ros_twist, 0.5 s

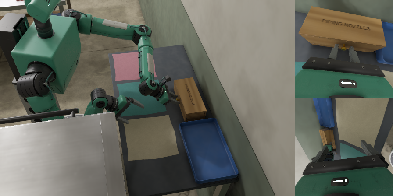R 528 -197 993, 68 24 -69, -60 -36 -72, 110. L 721 2 910, 72 28 -64, 34 -94 -2, 36. Base. Camera 751 -1061 2126, -12 65 -75, 99 17 0

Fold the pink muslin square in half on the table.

right_twist: {linear: {x: 0.000, y: 0.000, z: 0.000}, angular: {x: 0.00, y: 0.00, z: 0.00}}
right_gripper: {position: 0.110}
left_twist: {linear: {x: -0.019, y: -0.007, z: 0.012}, angular: {x: 0.00, y: 0.00, z: 0.00}}
left_gripper: {position: 0.040}
cmd_vel: {linear: {x: 0.000, y: 0.000}, angular: {z: 0.000}}
